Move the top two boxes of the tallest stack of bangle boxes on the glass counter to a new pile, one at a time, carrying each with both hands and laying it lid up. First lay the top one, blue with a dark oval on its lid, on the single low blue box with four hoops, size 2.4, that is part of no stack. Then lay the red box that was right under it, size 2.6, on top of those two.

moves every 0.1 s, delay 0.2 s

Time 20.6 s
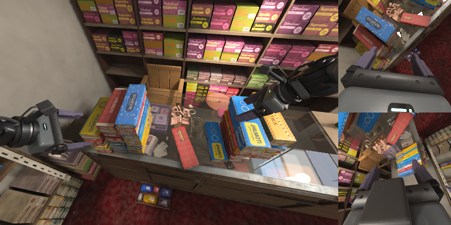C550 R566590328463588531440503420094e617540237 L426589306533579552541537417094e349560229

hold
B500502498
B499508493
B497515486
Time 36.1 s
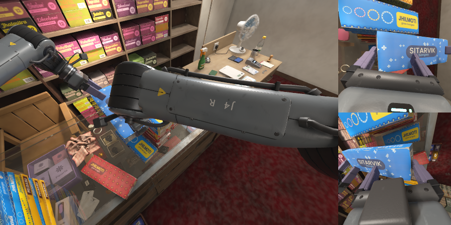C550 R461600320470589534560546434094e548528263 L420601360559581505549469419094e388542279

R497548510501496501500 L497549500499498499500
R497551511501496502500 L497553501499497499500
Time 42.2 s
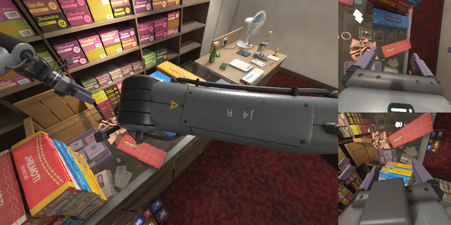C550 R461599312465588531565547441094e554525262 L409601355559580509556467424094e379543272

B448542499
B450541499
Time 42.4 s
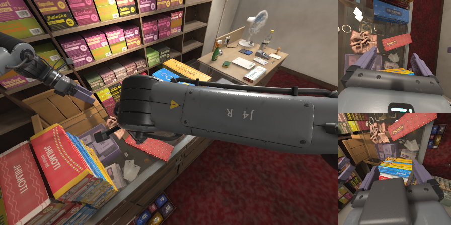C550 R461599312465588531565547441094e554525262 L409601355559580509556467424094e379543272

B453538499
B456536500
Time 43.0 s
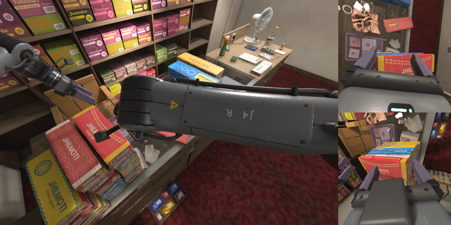C550 R461599311465588531565547441094e554525262 L409601355559580509556468424094e379543272

B481516500
B487511499
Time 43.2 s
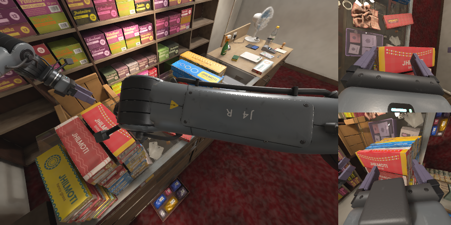C550 R461599311465588531565547441094e554525262 L409601355559580509556467424094e379543272

B493505499
hold
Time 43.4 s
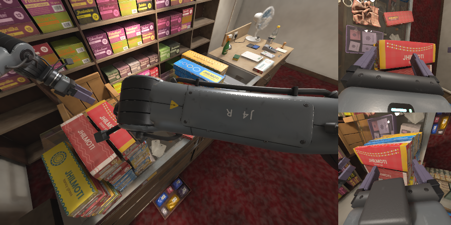C550 R461599312465588531565547441094e554525263 L409601355559580509556468424094e379543273

hold
hold
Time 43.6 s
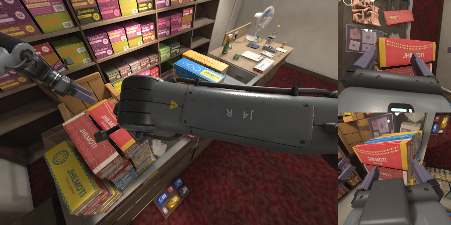C550 R461599312465588531565547441094e554525262 L409601355559580509556467424094e378543272

hold
hold
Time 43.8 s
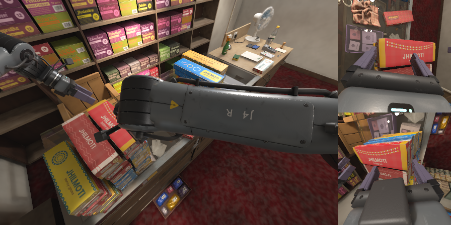C550 R461599312465588531565547441094e554525262 L409601355559580509556468424094e379543272

hold
R499503500 L499503500
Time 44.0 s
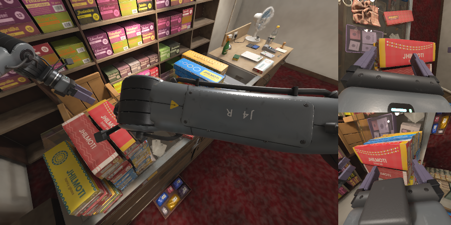C550 R461599312465588531565547441094e554525262 L409601355559580509556467424094e379543272

R497507500 L498507501
R495515500 L497516501
R495523501500501500500 L496524501500501500500
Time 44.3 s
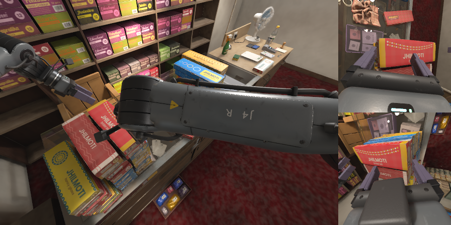C550 R461600312465588531565547441094e553526263 L409602356559580509556468424094e378544272

R496528501 L498527499
R497527502 L501525498
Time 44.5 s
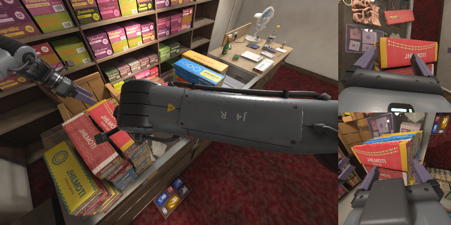C550 R459604312465588531565547440094e552528264 L408606356559580509556467424094e378546273

R496518503 L503518497
R495509504 L505510496
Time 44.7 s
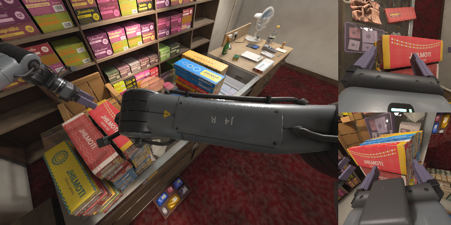C550 R459610312465588532565547440094e550532266 L408612356559580508555467423094e376549273

R493504506 L507504494
R491501508 L508501492
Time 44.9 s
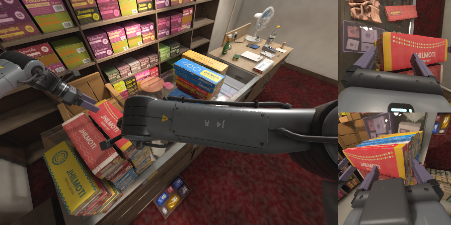C550 R458614313465588532565547440094e549533266 L409615355559580508555467423094e375551272

R493499506 L507499494
R496500503 L504499497
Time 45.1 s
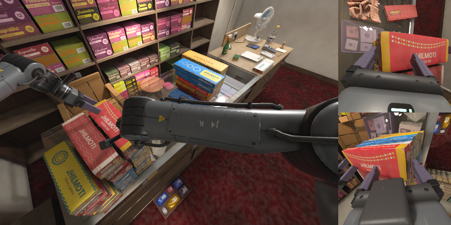C550 R456614314465588532565547440094e547534266 L410616353559580508555467423094e372551270

hold
R497499503
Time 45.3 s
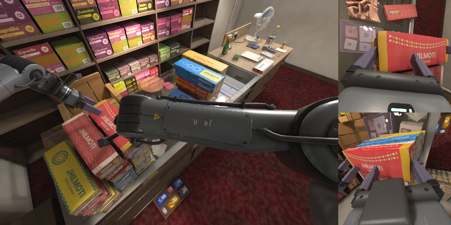C550 R455615315466589531565546440094e546534266 L411616353558581509556468423094e372552269

L503499498
hold
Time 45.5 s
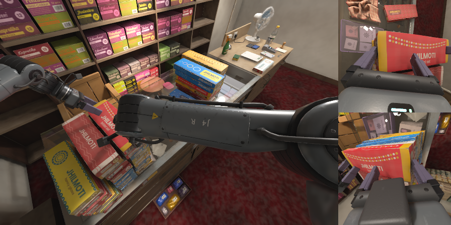C550 R455615315467589531565545439094e545534266 L411616352558581509556469424094e372552269

hold
R498497502 L503497498
R498493502 L503494498
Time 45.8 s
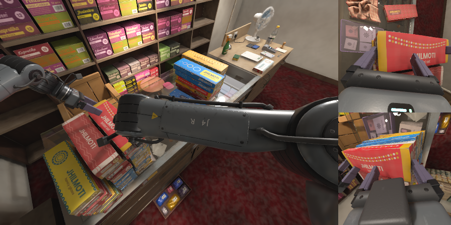C550 R455615315467589531565545439094e545534266 L411616352558581509556469424094e371552269

R497485503 L503486499
R498478503 L503479500
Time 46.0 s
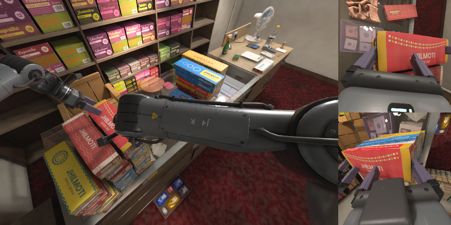C550 R455614315467589531565545440094e545533266 L411615352558581509556469424094e371551269

R500474504501502502500 L507476503499503499500
R502475505501504501500 L512477507499504499500
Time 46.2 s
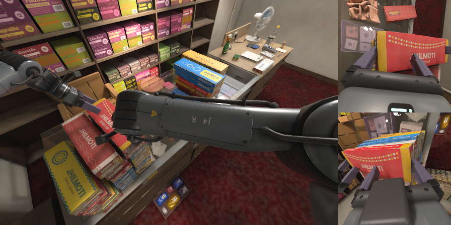C550 R455610315466589531565545440094e546531265 L411611352558581509556469424094e372549269

R504482507502504501500 L516483510500506499500
R505490508502505501500 L516490511500506499500
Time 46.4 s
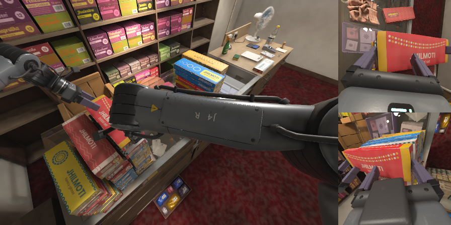C550 R456605316467589531564545438094e546529264 L413606354558581508555468422094e376546271

R503495506501504502500 L513496507499505499500
R501497504501502502500 L509498503
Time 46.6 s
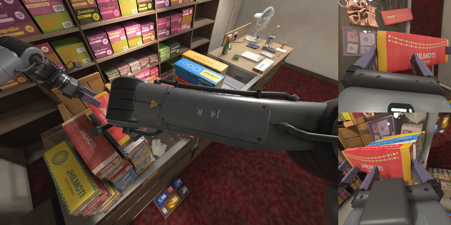C550 R457603317469589533562546436094e546528263 L416604357559581506551469420094e381544275

L506499501499502499500
R498498503
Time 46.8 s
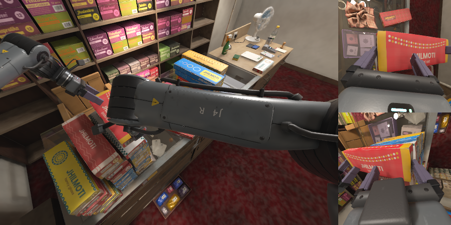C550 R458602318469589533560546435094e547528263 L417604358558581505550469419094e384544277

L503499499
hold
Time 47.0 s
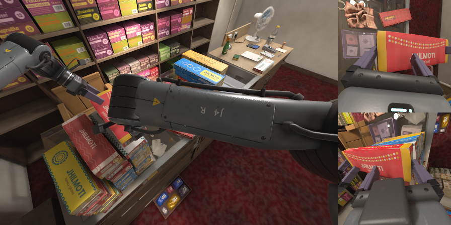C550 R458602318469589533560546434094e547528263 L418604358559581504550468419094e385544277

B501499500
B504497500
B509493500
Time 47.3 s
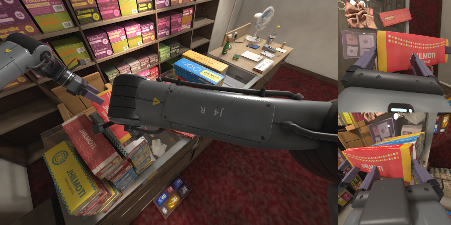C550 R458602318469589533560546434094e547528263 L417604358559581504550468419094e385544277

B515488500
B522482500
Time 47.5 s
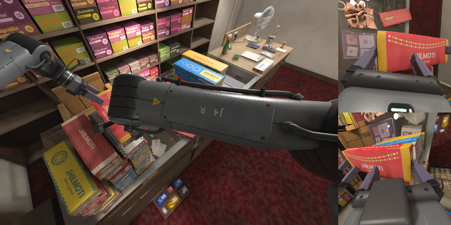C550 R458602318469589533560546434094e547528264 L417604358559581504550468419094e385544278

B529477500
B534473500
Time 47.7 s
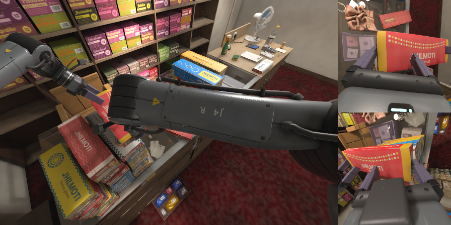C550 R458602318469589533560546434094e547528264 L417604358559581504550468419094e385544278

B538469500
B542466500
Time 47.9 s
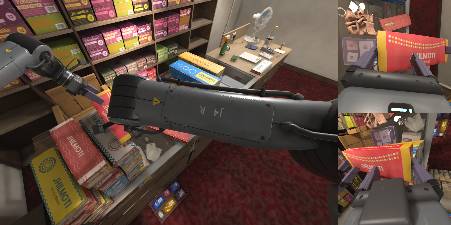C550 R458602318469589533560546434094e547528263 L417604358559581504550468419094e385544277

B547463500
B550461499
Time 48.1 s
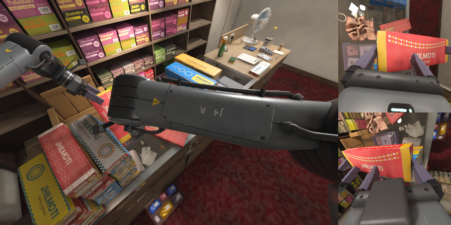C550 R458602318469589533560546434094e547528264 L417604358559581504550468419094e385544277

B552459499
B553457500
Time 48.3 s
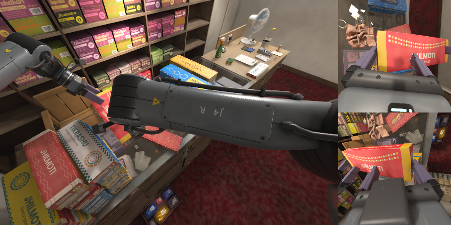C550 R458602318469589533560546434094e547528263 L417604358559581505550468419094e385544277

B553457500
B553458500
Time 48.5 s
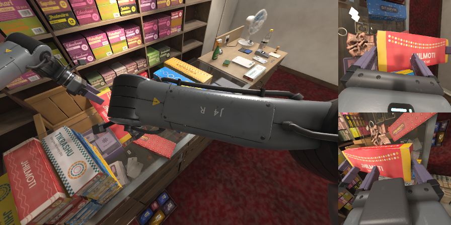C550 R458602318469589533560546434094e547528263 L417604358559581504550468419094e385544277

B553458500
B551459500
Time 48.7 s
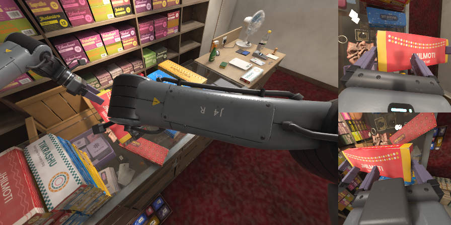C550 R458602318469589533560546434094e547528263 L417604358559581504550468419094e385544277

B548461500
B545464500
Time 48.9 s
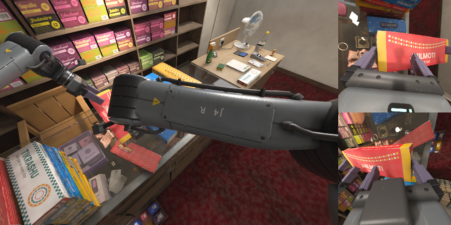C550 R458602318469589533560546435094e547528263 L417604358559581505550468419094e385544277

B541467500
B537471499
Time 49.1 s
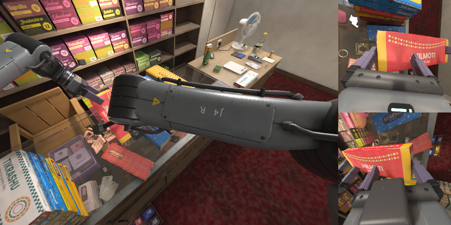C550 R458602318469589533560546434094e547528263 L418604358559581505550468419094e385544277

B532475499
B527479500
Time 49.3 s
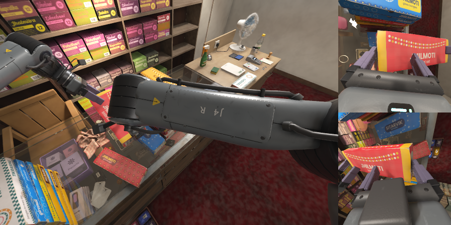C550 R458602318469589533560546435094e547528263 L418604358559581505550468419094e385544277

B520483500
B514488500
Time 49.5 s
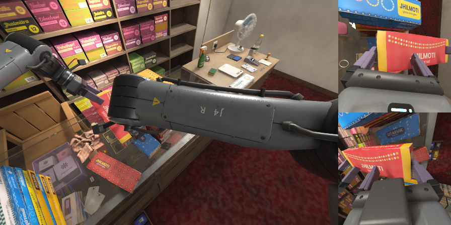C550 R458602318469589533560546435094e545528262 L418604358559581505550468419094e383544276

B507494500
hold
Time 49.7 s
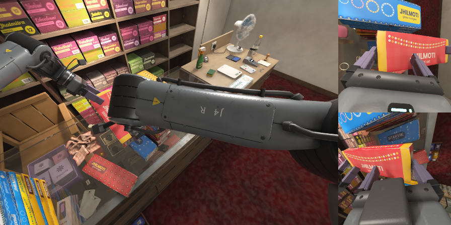C550 R458602318469589533560546435094e547528263 L418604358559581505550468419094e385544277

hold
hold
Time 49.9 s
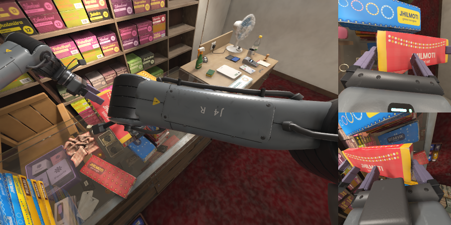C550 R458602318469589533560546434094e547528263 L418604358559581504550468419094e385544277

hold
hold
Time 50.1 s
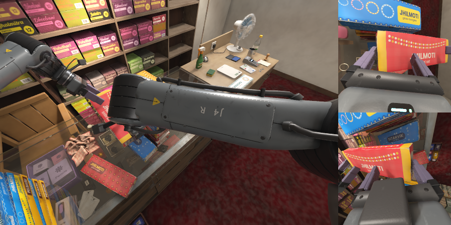C550 R458602318469589533560546434094e547528264 L417604358559581504550468419094e385544278

hold
R498501503 L503502498
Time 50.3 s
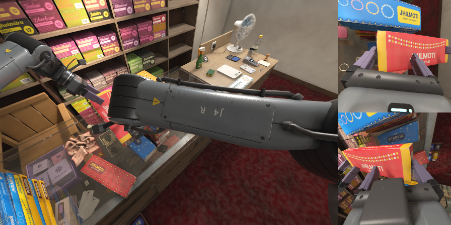C550 R458602318469589533560546434094e547528263 L417604358559581504550468419094e385544277

R498506504 L502507499
R497517505501499501500 L500518499499500499500
R497529507501498501500 L499530500499499499500
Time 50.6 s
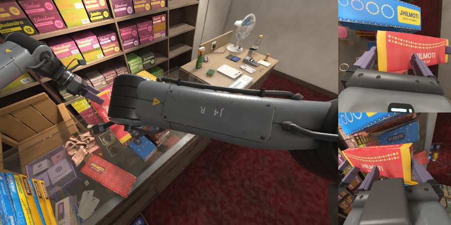C550 R458603318469589533560546434094e547528264 L417604358559581505550469419094e385544277

R497540510502497501500 L498541502499498499500
R498547513502497501500 L499548504500497499500
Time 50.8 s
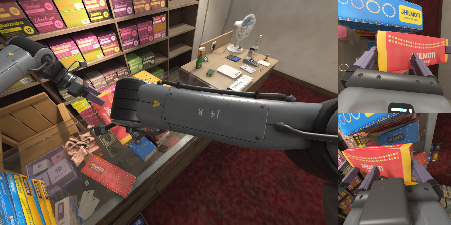C550 R458608319469589533561545435094e546532266 L417610359558581505551468420094e383548277

R500549514501496501500 L501551505500497499500
R502549516501496502500 L502551506499497499500
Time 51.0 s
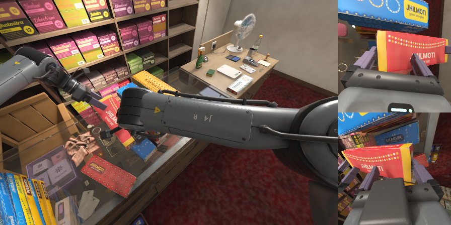C550 R458618321468589532563545437094e545538268 L416619360558581506553468421094e381554278

R503549517502497502500 L503551508499498499500
R504550516502497501500 L505551508500498499500
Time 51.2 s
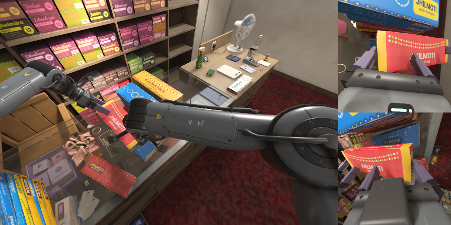C550 R458629323467589531565545439094e545545270 L415631361558581508555468423094e381560279

R504550514501498501500 L506552507
R503548511 L507550506500499499500
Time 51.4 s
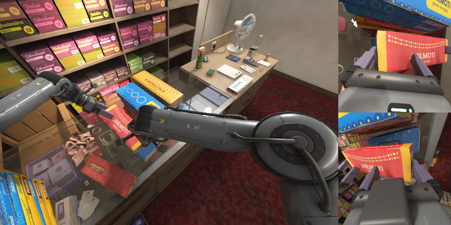C550 R459641327466589531566546440094e544552272 L415642363558581509556468424094e383566281

R502541508 L507543504
R501532505 L506535501
